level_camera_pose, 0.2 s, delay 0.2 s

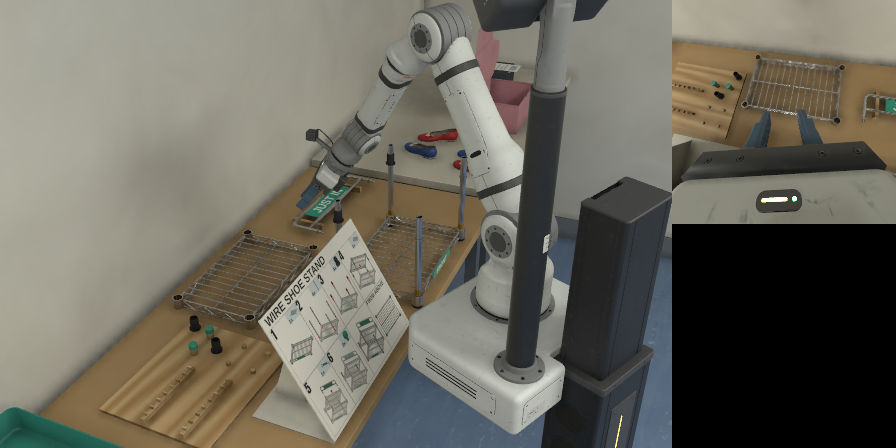R -108 923 1678, -63 77 10, 18 2 98, 38. Base. Camera 1196, -2 51 86, 100 3 0
R473731670437577510518502598038 B500500500

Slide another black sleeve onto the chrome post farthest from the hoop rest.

R458742651439579498500503600038
